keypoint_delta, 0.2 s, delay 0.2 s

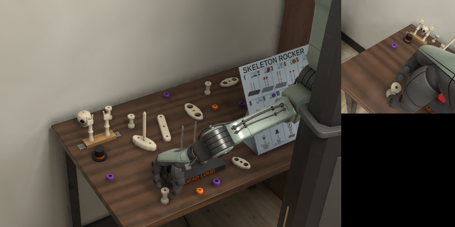R 24 1167 1199, -15 98 -14, -70 0 72, 20, tips 20 29 149, 20 85 150, 8 52 89, -14 49 80. Base. Camera 1216, 2 60 80, 100 -3 0

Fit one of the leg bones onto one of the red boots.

R500502500493500506505500495t500507500i500495500m500500500r500500500 B500500500
